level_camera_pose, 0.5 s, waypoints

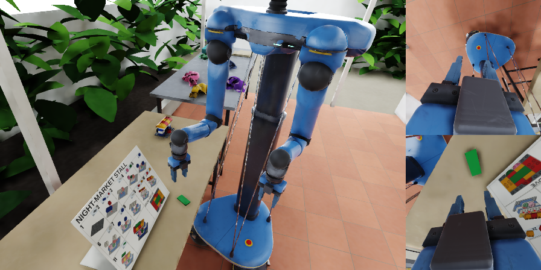R -75 786 825, -1 100 0, -78 0 -62, 49. L 309 752 665, 0 100 0, -76 0 65, 50. Base. Camera 898, 3 55 83, 100 -5 0
R481697456499600500422500438049 L577688416500600500424500565050 B500500500

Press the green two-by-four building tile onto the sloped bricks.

R488710443500600500430500428049
